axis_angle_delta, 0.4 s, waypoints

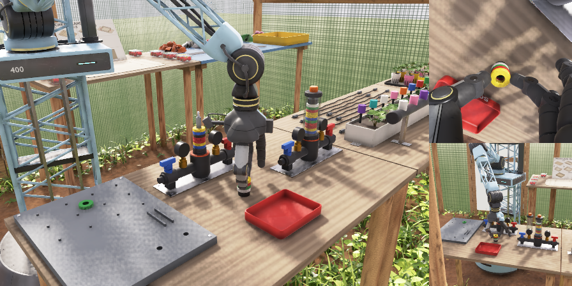R 736 410 35, 0 0 -100, -76 65 0, 29, tips 0 -27 176, 30 95 177, 0 25 178, -30 95 176. Camera 1447 -19 459, -83 41 -37, 45 89 -2

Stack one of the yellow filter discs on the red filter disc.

position: 0.0 0.0 -0.1; rotation: -0.22 -0.41 0.89 0.1; gripper: 3.2; thumb: 0.0 -0.2 0.0; index: 0.0 0.0 0.0; middle: 0.0 0.1 0.0; ring: 0.0 0.0 0.0
